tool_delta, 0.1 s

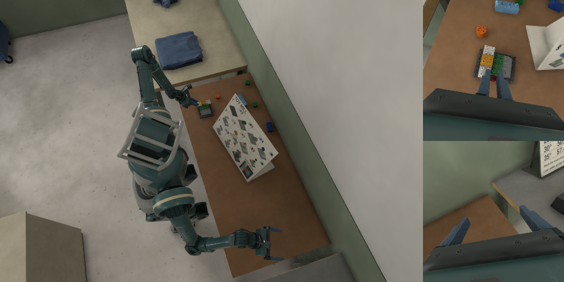R 292 1315 101, 88 48 -7, -7 -1 -100, 110. L -122 1425 955, 63 76 15, 24 -1 -97, 14. Base. Camera 1503, -1 90 43, 100 2 0

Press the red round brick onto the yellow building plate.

R500500500 L498502502500500500486 B500500500
